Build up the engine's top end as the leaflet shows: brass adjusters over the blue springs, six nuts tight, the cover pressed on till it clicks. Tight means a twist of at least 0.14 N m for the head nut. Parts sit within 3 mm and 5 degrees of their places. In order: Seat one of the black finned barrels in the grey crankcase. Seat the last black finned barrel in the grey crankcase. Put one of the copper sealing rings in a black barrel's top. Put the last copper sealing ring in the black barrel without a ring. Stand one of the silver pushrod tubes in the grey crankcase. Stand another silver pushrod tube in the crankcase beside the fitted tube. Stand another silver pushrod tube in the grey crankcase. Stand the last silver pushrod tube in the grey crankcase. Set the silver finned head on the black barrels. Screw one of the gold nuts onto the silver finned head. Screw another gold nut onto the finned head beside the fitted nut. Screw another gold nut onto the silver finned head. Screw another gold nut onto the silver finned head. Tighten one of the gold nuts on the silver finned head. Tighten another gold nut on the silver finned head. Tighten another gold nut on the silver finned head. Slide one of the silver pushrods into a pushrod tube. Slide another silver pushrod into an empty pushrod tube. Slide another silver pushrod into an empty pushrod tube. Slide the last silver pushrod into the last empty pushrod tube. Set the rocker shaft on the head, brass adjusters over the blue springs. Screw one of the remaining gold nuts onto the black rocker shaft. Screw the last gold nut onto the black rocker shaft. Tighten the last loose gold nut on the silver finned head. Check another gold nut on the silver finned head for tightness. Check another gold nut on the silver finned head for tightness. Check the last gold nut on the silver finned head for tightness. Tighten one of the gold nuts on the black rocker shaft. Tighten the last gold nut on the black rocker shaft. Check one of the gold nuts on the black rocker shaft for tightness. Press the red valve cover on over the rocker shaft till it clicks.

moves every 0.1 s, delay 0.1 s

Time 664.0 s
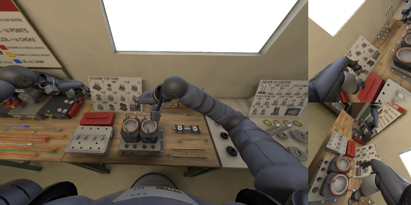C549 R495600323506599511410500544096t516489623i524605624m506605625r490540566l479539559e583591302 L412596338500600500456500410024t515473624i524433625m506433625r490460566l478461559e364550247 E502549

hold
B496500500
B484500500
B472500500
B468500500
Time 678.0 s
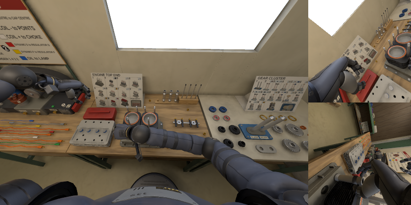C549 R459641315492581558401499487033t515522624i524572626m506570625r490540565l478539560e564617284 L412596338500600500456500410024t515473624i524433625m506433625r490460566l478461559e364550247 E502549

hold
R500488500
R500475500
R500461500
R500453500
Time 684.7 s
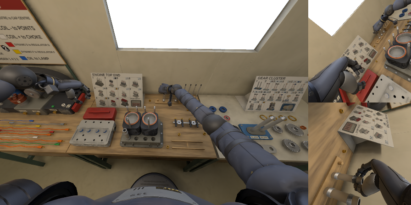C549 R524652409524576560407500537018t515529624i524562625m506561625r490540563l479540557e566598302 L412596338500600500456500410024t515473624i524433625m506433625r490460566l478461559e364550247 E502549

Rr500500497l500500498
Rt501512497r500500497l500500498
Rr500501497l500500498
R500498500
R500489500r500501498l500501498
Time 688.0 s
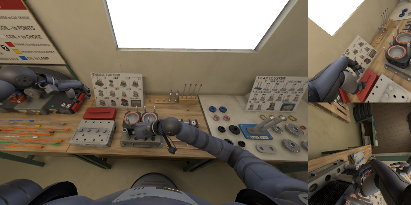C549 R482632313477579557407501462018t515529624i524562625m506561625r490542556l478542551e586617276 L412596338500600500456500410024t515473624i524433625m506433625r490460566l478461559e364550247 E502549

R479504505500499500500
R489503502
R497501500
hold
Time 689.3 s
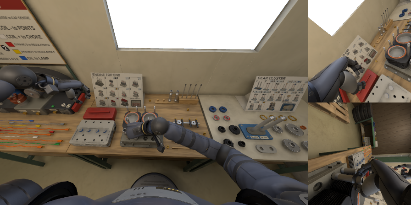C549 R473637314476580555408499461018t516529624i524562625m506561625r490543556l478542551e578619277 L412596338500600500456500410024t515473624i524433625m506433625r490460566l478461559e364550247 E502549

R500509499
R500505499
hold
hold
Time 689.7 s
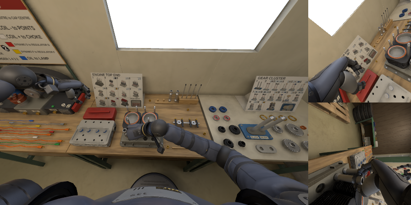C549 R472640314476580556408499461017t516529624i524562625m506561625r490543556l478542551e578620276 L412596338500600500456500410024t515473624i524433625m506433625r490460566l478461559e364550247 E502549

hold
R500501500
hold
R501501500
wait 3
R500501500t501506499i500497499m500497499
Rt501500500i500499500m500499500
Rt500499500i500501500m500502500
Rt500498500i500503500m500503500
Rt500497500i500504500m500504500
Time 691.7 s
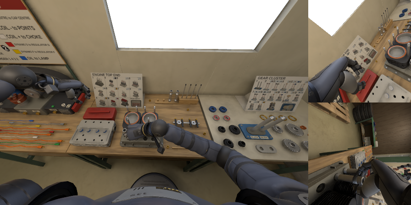C549 R473641314476580555408499461033t515523624i524571625m506571625r490540565l478540559e578620276 L412596338500600500456500410024t515473624i524433625m506433625r490460566l478461559e364550247 E502549

hold
R500488500l501499500
R500475500
R500461500500501500500
R500452500
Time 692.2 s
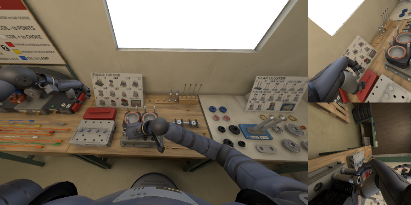C549 R473636314476580555408499461033t515523624i524571625m506571625r490540566l479539559e578619278 L412596338500600500456500410024t515473624i524433625m506433625r490460566l478461559e364550247 E502549

R500448500500502500500e485488521
R501446501500503500500
R504447505500503500500
R508450513500504499500
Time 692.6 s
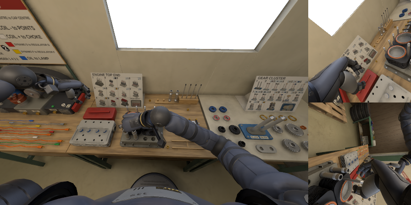C549 R473614315477579556407499464033t515523624i524571625m506571625r490540566l479539559e573613287 L412596338500600500456500410024t515473624i524433625m506433625r490460566l478461559e364550247 E502549

R516461525500507499500e507469527
R523473535500509500500e519472520
R529486542501510500500
R531495544501510500500t500499500i500501500
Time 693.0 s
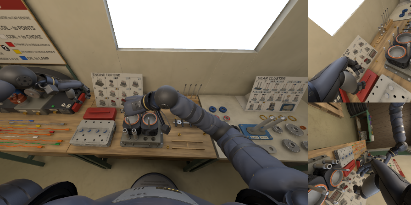C549 R480597324483579558404500472033t515523624i524571625m506571625r490540566l479539559e575602298 L412596338500600500456500410024t515473624i524433625m506433625r490460566l478461559e364550247 E502549

R531500544501509500500
R530500544501509500500
R530500545501510500500
R530500545501510500500m500501500
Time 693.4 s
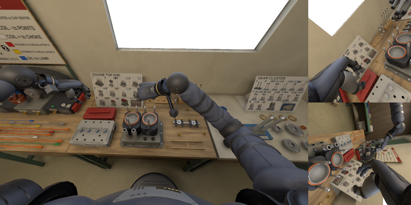C549 R493596344491579561401500486034t515522624i524572625m506571625r490540566l479539559e583598298 L412596338500600500456500410024t515473624i524433625m506433625r490460566l478461559e364550247 E502549

R531501544501510500500
R531500544501510500500
R530502544501510499500
R529506544501510500500
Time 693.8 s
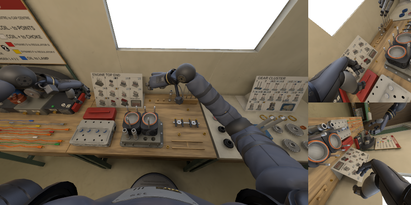C549 R506596363501578562400500501035t515522624i524572625m506572625r490540566l479539559e588595298 L412596338500600500456500410024t515473624i524433625m506433625r490460566l478461559e364550247 E502549

R529515542501509500500
R528522540501509500500
R525530536501509500500
R522537532501508500500
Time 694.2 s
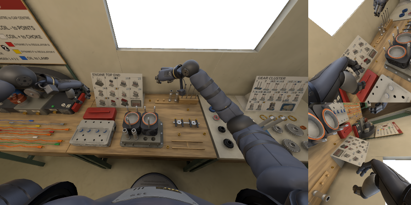C549 R519601382509578562401500515035t515522624i524572625m506572625r490540566l479539559e589593298 L412596338500600500456500410024t515473624i524433625m506433625r490460566l478461559e364550247 E502549

R519542529501507499500
R518543527501506499500t500499500
R517543527501506500500
R517544526501507500500
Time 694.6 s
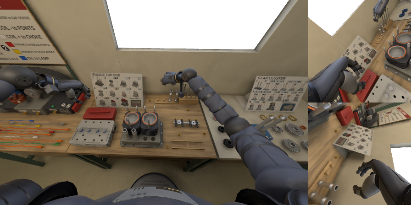C549 R529618395517578561403501526035t515522624i524572625m506572625r490540566l479539559e586596297 L412596338500600500456500410024t515473624i524433625m506433625r490460566l478461559e364550247 E502549

R517544526502507500500
R516542524502506500500
R510534517501504500500
R504524509
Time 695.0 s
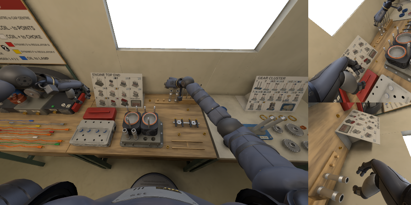C549 R537637406523577560406500535035t515521624i524572625m506572625r490540566l479539559e580598298 L412596338500600500456500410024t515473624i524433625m506433625r490460566l478461559e364550247 E502549

R501513503
hold
hold
hold
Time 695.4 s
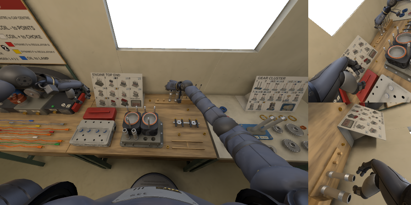C549 R538644409523577560407500537035t515521624i524572625m506572625r490540566l479539559e577599299 L412596338500600500456500410024t515473624i524433625m506433625r490460566l478461559e364550247 E502549

hold
hold
hold
R500508500
R499516500
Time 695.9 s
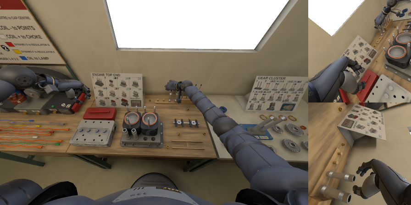C549 R538644409523577560407500537035t515521624i524572625m506572625r490540566l479539559e577599299 L412596338500600500456500410024t515473624i524433625m506433625r490460566l478461559e364550247 E502549

R499519500
R500516500
R500509500
R500503499
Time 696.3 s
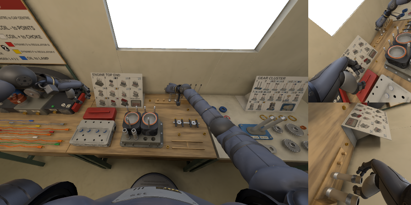C549 R538651409523577560407500537035t515521624i524572625m506572625r490540566l479539559e574600299 L412596338500600500456500410024t515473624i524433625m506433625r490460566l478461559e364550246 E502549

hold
Rt500504500i500496500m500496500
Ri500495500m500495500
Rt500504500i500495500m500495500
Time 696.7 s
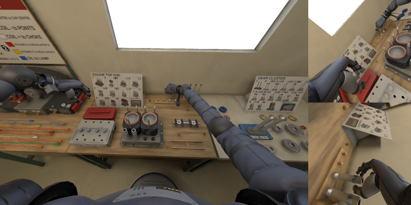C549 R538651409523577560407500537034t515522624i524571625m506571625r490540566l479539559e573600299 L412596338500600500456500410024t515473624i524433625m506433625r490460566l478461559e364550247 E502549

Rt500503500i500495500m500495500
Rt500503500i500495500m500495500
Rt500503500i500495500m500495500
Rt500504500i499494500m500495500
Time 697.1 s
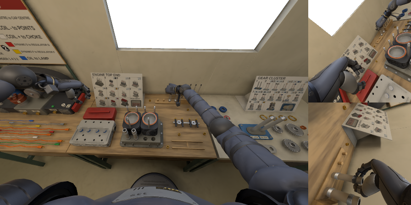C549 R538651409523577560407500537021t515527624i524563626m506563625r490540566l479539559e574600299 L412596338500600500456500410024t515473624i524433625m506433625r490460566l478461559e364550247 E502549

Rt500499500i499499500m500495500
Rt500504499i499498499m500499499
Rt501510497i499496498m500498498r500500498l500501498
Rt501515496i499494498m500496497r500500497l501500497
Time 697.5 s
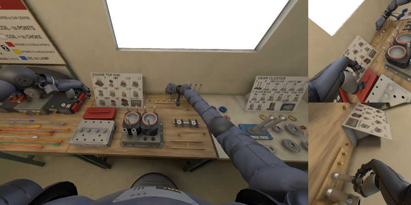C549 R538651409523577560407500537020t515526624i523562626m506561625r490540566l479539559e574600299 L412596338500600500456500410024t515473624i524433625m506433625r490460566l478461559e364550247 E502549

Rr500500497l501500497
Ri499493498m500495498r500500497l501500498
Rt501512497r500500497l500500498
Rr500500497l500500498
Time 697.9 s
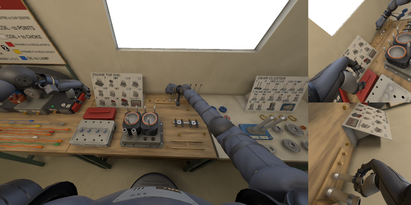C549 R538652409523577560407500537018t515528624i524562625m507561625r490540562l479539556e574600299 L412596338500600500456500410024t515473624i524433625m506433625r490460566l478461559e364550247 E502549

hold
Rr500501497l500501498
R500499500
hold
Rr500501498l500501498
hold
R500499500
Rr499502499l500501500
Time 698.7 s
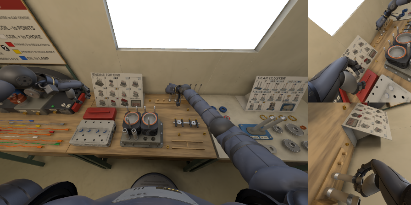C549 R538651409523577560407500537018t515528624i524562625m507561625r490542556l478541551e573600299 L412596338500600500456500410024t515473624i524433625m506433625r490460566l478461559e364550247 E502549

R500494500
R500483500
R501476494
R500474484500498500500
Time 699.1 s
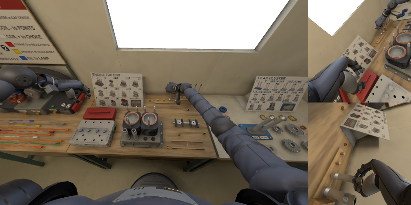C549 R538647409523577560407500537018t515528624i524562625m507561625r490543556l478542551e575600299 L412596338500600500456500410024t515473624i524433625m506433625r490460566l478461559e364550246 E502549

R500476470499494500500
R500477457499492500500
R500479449499491500500
R499482445499490500500
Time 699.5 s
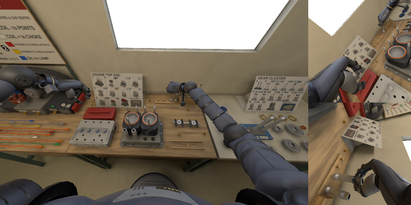C549 R537636394519577561404500529018t515528624i524562625m507561625r490543556l478542551e587603292 L412596338500600500456500410024t515473624i524433625m506433625r490460566l478461559e364550246 E502549

R499485444499490500500
R499489444499490500500
R499493444498490501500
R499496443498490501500
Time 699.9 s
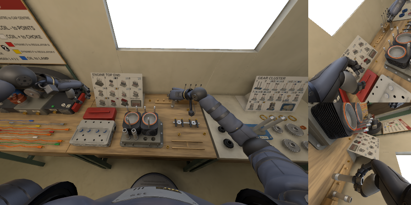C549 R537630370510577563401501514018t515528624i524562625m507561625r490543556l478542551e602605279 L412596338500600500456500410024t515473624i524433625m506433625r490460566l478461559e364550247 E502549

R499499443499490500500
R499501443499490500500e524496467
R499502443498490500500e523494467
R499502443499490500500
